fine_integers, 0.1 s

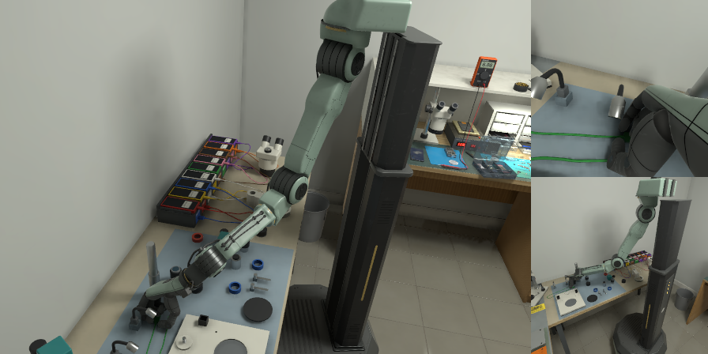R 606 394 764, 16 34 -93, 91 -42 0, 5, tips 23 39 129, 24 74 131, 8 52 89, -13 49 80. Base. Camera 406 1177 1745, -9 -85 -52, -100 7 6
60586,39390,76359,-24414,-15509,-4767,514,2251,3900,12888,2368,7428,13068,830,5219,8903,-1326,4869,7953,0,0,0

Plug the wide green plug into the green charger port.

60749,39460,75644,-24427,-15495,-4778,529,2275,3846,12922,2378,7446,13049,828,5226,8920,-1328,4867,7962,2,0,0
